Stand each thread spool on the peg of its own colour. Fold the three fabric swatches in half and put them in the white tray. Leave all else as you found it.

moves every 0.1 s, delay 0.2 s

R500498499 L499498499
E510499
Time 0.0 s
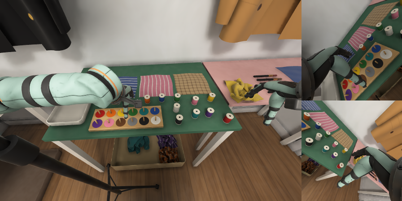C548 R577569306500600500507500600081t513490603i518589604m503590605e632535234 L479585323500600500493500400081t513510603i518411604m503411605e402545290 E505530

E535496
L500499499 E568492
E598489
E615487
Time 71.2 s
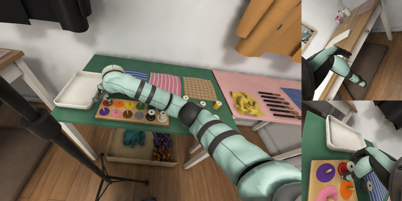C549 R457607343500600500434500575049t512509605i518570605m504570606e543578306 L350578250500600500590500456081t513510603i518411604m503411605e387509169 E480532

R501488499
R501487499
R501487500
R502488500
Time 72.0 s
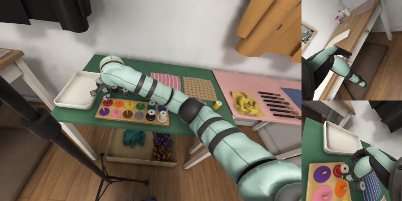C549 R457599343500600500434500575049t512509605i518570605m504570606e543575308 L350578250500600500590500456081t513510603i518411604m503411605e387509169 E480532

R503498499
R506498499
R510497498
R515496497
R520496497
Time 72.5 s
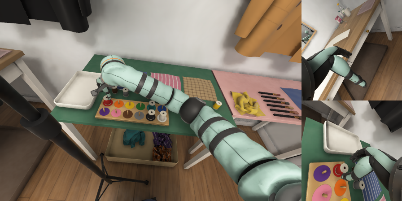C549 R459599343500600500434500575049t512509605i518570605m504570606e545575308 L350578250500600500590500456081t513510603i518411604m503411605e387509169 E480532

R525496496
R530495496
R534495496
R538495495
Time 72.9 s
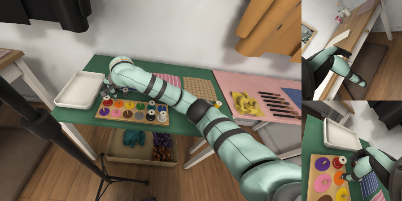C549 R468598341500600500434500575049t512509605i518570605m504570606e555577308 L350578250500600500590500456081t513510603i518411604m503411605e387509169 E480532

R542497494
R545498494
R545498494
R545498494
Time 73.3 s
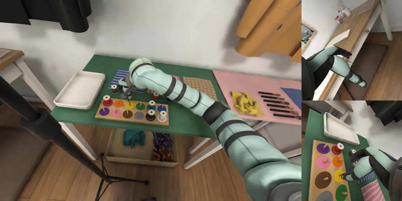C549 R482597340500600500434499575049t512509605i518570605m504570606e567577307 L350578250500600500590500456081t513510603i518411604m503411605e387509169 E480532

R545499495e540499485
R545499495e539498482
R545499494e539494481
R545499494e539491478
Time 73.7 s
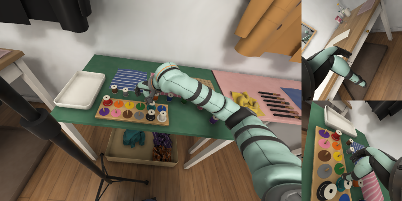C549 R504597337500600500434500575049t512509605i518570605m504570606e590576300 L350578250500600500590500456081t513510603i518411604m503411605e387509169 E480532

R545499495e538490476
R545498495e536488474
R545499494e534487471
R545499494e532485469
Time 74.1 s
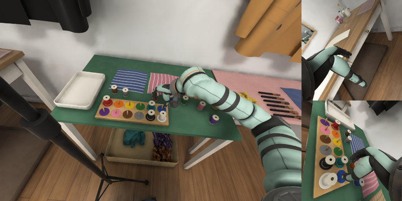C549 R524597335500600500434500575049t512509605i518570605m504570606e608572288 L350578250500600500590500456081t513510603i518411604m503411605e386509170 E480532

R545499494e529486468
R544499494e525489467
R544499494e520494467
R544499494e517501466
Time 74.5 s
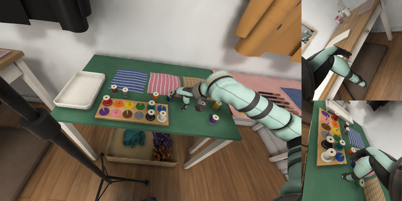C549 R543597332500600500434500575049t512509605i518570605m504570606e622565273 L350578250500600500590500456081t513510603i518411604m503411605e386509170 E480532

R544499494e513505468
R544500494e510508469
R543502494e507510471
R540504495e504510476
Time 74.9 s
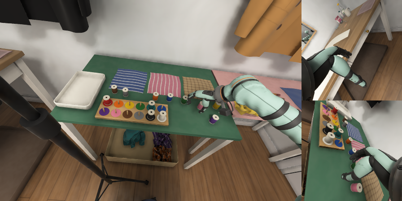C549 R563597330499600500434499575049t512509605i518570605m504570606e628567258 L350578250500600500590500456081t513510603i518411604m503411605e386509170 E480532

R535507495e502510480
R529509496e500510485
R524508497
R520507497
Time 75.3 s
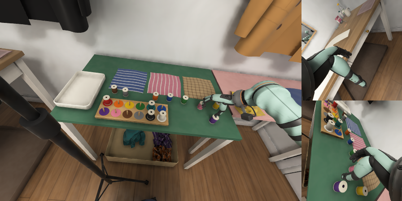C549 R578599328500600500434500575049t512509605i518570605m504570606e629571249 L350578250500600500590500456081t513510603i518411604m503411605e386509170 E480532

R515506497
R510504498
R505502498
R502500499
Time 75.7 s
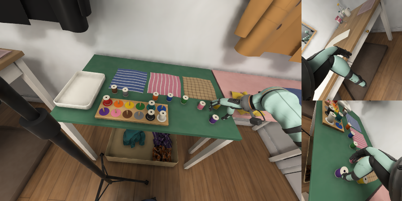C549 R587602327500600500434500575049t512509605i518570605m504570606e629574244 L350578250500600500590500456081t513510603i518411604m503411605e386509170 E480532

hold
hold
hold
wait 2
R499498499
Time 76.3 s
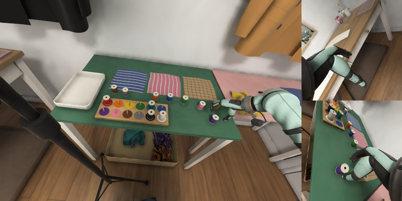C549 R588603327500600500434500575049t512509605i518570605m504570606e629574244 L350578250500600500590500456081t513510603i518411604m503411605e386509170 E480532

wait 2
R500499499
hold
R500500499
R500504499
R501507500
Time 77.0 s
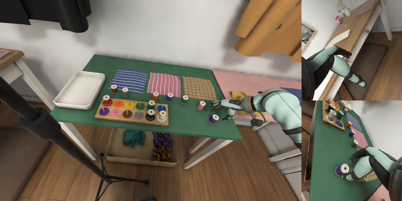C549 R588603327500600500434500575049t512509605i518570605m504570606e629574244 L350578250500600500590500456081t513510603i518411604m503411605e386509170 E480532

R501508500
R500509499
R500509499
R500508499
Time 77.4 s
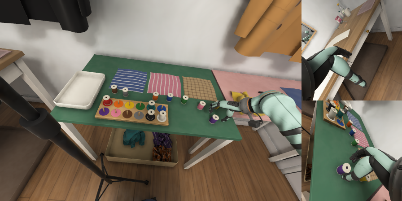C549 R588607327500600500434500575049t512509605i518570605m504570606e628577243 L350578250500600500590500456081t513510603i518411604m503411605e386509170 E480532

R500506499
R500504499
hold
hold
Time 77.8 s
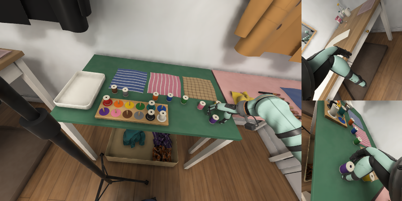C549 R588611327500600500434500575049t512509605i518570605m504570606e627579243 L350578250500600500590500456081t513510603i518411604m503411605e386509170 E480532

hold
Rt500505500i500495500m500494500
hold
Rt500505500i500495500
Rt500504500i500495500m500494499
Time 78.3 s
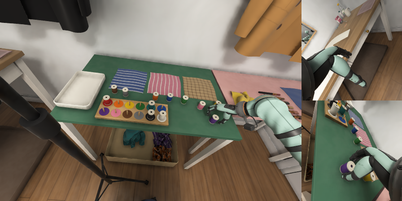C549 R588611327500600500434500575045t512510605i518568605m504567606e627579243 L350578250500600500590500456081t513510603i518411604m503411605e386509170 E480532

Rt500504500i500495500m500494500
Rt500504500i500495500m500494500
Rt500504500i500495500m500495500
Rt500505500i500495500m500494500
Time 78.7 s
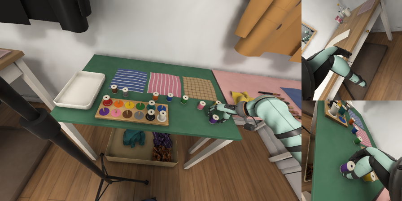C549 R588611327500600500434500575032t513516605i518561605m504559606e627579243 L350578250500600500590500456081t513510603i518411604m503411605e386509170 E480532

Rt500505500i500495500m500494500
Rt500505500i500495500m500494500
Rt500500499i500495500m500500499
R501499499
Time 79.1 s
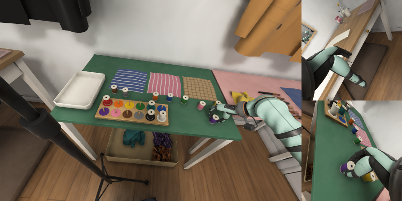C549 R588611327500600500434500575024t513519605i518556605m504555606e627579243 L350578250500600500590500456081t513510603i518411604m503411605e386509170 E480532

Rt500507498i500498499m500497498
Rt501513498i500496499m500495499
Rt501510499i500498499
Rt501510499i500496499
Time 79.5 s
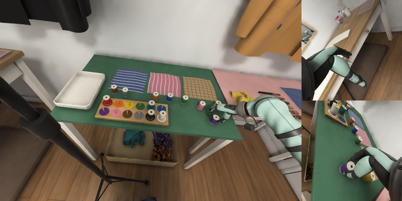C549 R588611327500600500434500575023t513519604i518554605m504555605e627579243 L350578250500600500590500456081t513510603i518411604m503411605e386509170 E480532

hold
Rm500495498
hold
hold
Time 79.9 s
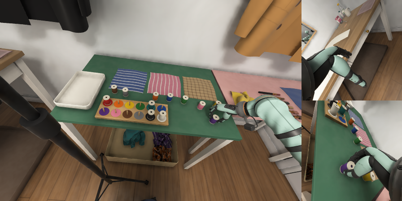C549 R588611327500600500434500575022t513520605i518554605m504555606e627579243 L350578250500600500590500456081t513510603i518411604m503411605e386509170 E480532

R500497499
R500494499
R500490499
R500486499
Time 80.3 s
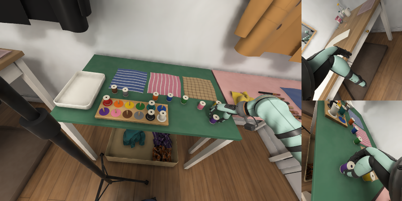C549 R588611327500600500434500575022t513520605i518554605m503554605e627578243 L350578250500600500590500456081t513510603i518411604m503411605e386509170 E480532

R500482499e502493504
R500477500
R500473500
R496472499
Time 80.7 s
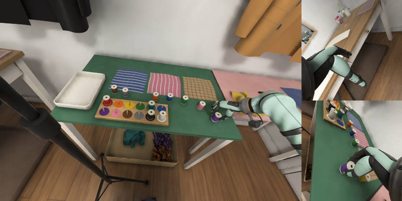C549 R588603327500600500434500575022t513520605i518554605m503554605e629574244 L350578250500600500590500456081t513510603i518411604m503411605e386509170 E480532

R483477499
R471485500
R463492500t499510498
R459497500t499511497i499495498m500494498e497493522
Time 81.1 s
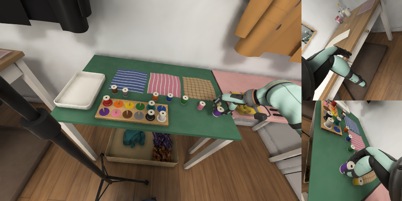C549 R581594327500600500434500575022t513520605i518554605m503554605e630567248 L350578250500600500590500456081t513510603i518411604m503411605e386509170 E480532

R458499500t499512497i499494498
R458498500
R458498500
R458499499
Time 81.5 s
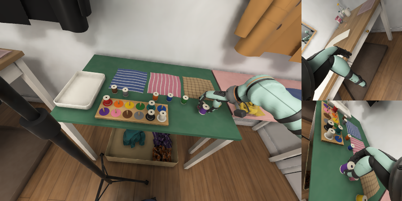C549 R564594328501600500434501575022t512520605i517554605m503554606e629563256 L350578250500600500590500456081t513510603i518411604m503411605e386509170 E480532

R458499499e487488533
R459498500e482498535
R459498501
R458498500
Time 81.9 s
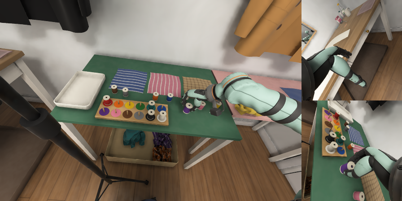C549 R544594328501600500434501575022t512520605i517554605m503554606e623556274 L350578250500600500590500456081t513510603i518411604m503411605e386509170 E480532

R458498500
R458498500
R458498500
R458498500
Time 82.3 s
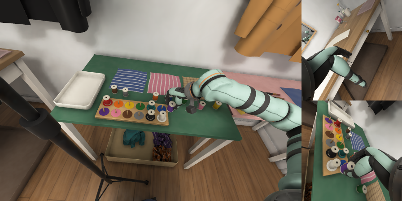C549 R525594328501600500434501575022t512520605i517554605m503554606e611562289 L350578250500600500590500456081t513510603i518411604m503411605e386509170 E480532

R458498499e459518526
R458499499
R459499500
R459498500
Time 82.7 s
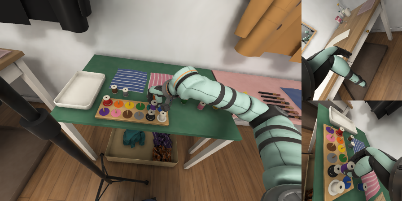C549 R509594328501600500434501575022t512520605i517554605m503554606e598568298 L350578250500600500590500456081t513510603i518411604m503411605e386509170 E480532

R459498500m501493497
R459498500
R460498499
R460499499
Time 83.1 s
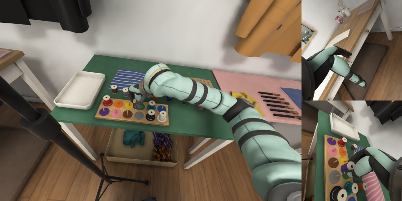C549 R490594329501600500434501575022t512520605i517554605m503554605e579571307 L350578250500600500590500456081t513510603i518411604m503411605e386509170 E480532

R461499500
R463498500
R466498500
R470499500
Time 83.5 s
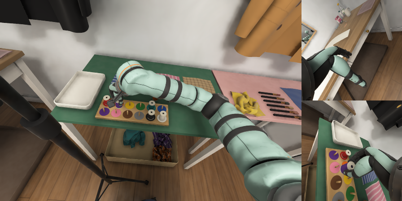C549 R470594329501600500434501575022t512520605i517554605m504554605e557571311 L350578250500600500590500456081t513510603i518411604m503411605e387509170 E480532

R476500501
R481502500
R487505499
R493507499
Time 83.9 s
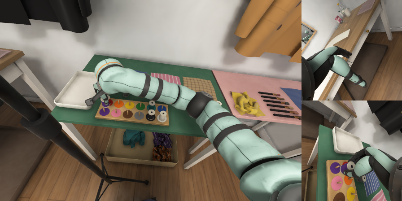C549 R458595329501600500434501575022t512520605i517554605m504554605e545570310 L350578250500600500590500456081t513510603i518411604m503411605e387509170 E480532

R498506500
R500504500
hold
hold
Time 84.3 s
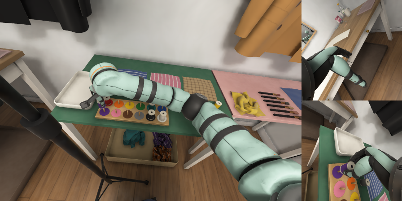C549 R456598329500600500434500575022t512520605i517554605m504554605e544572309 L350578250500600500590500456081t513510603i518411604m503411605e387509169 E480532

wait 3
R502499499
hold
R502498499
hold
hold
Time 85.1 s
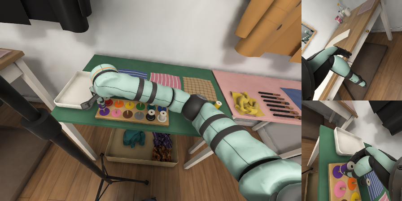C549 R456598329500600500434500575022t512520605i517554605m504554605e544572309 L350578250500600500590500456081t513510603i518411604m503411605e387509170 E480532

hold
R501501500
R501503500
R501504499
R501504499
R501504499
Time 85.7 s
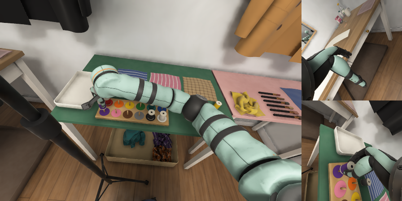C549 R456599330500600500434500575022t512520605i517554605m504554605e544573309 L350578250500600500590500456081t513510603i518411604m503411605e387509170 E480532

R501504500
R501504500
R501504499
R501503499
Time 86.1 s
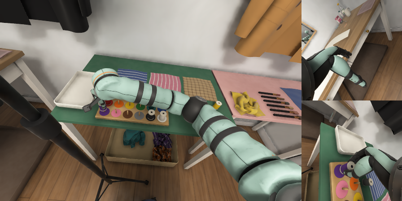C549 R456602330500600500434500575022t512520605i517554605m504554605e544574309 L350578250500600500590500456081t513510603i518411604m503411605e387509170 E480532

R502503499
R502504499
R501504500
R501503500
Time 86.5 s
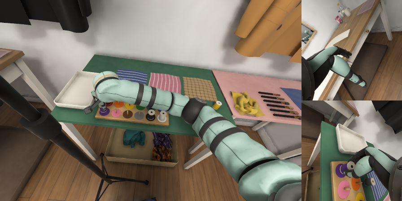C549 R456604330500600500434500575022t512520605i517554605m504554605e545575308 L350578250500600500590500456081t513510603i518411604m503411605e387509169 E480532

R501503499
R501502499
R501502499
hold
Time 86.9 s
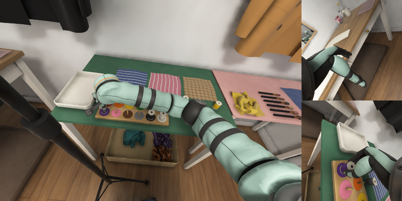C549 R456607330500600500434500575022t512520605i517554605m504554605e545577307 L350578250500600500590500456081t513510603i518411604m503411605e387509170 E480532

hold
hold
Rt500506499i500497500m500496499
Rt501500500i500499500m500499500
Rt500499500i500501500m500501500
